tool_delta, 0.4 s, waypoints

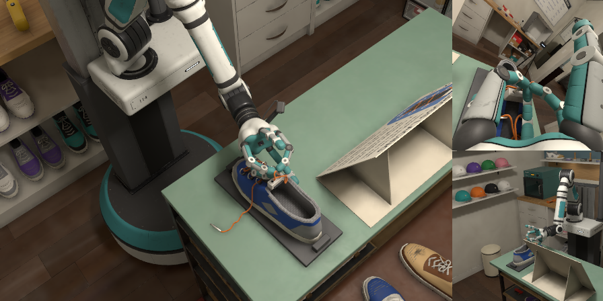R 37 951 607, 37 6 -93, -91 23 -35, 3, tips 0 -9 133, 100 -32 139, 7 7 134, -6 7 133, -99 -32 139. Base. Camera 1114, -7 81 58, 100 8 0

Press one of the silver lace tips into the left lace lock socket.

R497500499500500500497t500504497i498500501m496498498r503497497l501500501 B500500500
